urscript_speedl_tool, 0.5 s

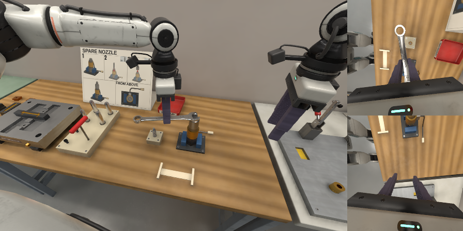R 292 297 270, 0 100 0, 43 0 90, 56. L -24 335 353, 0 100 0, -6 0 100, 19. Camera 499, 0 68 74, 100 0 0

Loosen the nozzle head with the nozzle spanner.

speedl(in_tool([0.000, 0.000, 0.000, 0.00, 0.00, 0.00]), a=5) # right
rq_move(143) # right
speedl(in_tool([-0.005, -0.035, 0.000, 0.00, 0.01, -0.35]), a=5) # left
rq_move(255) # left
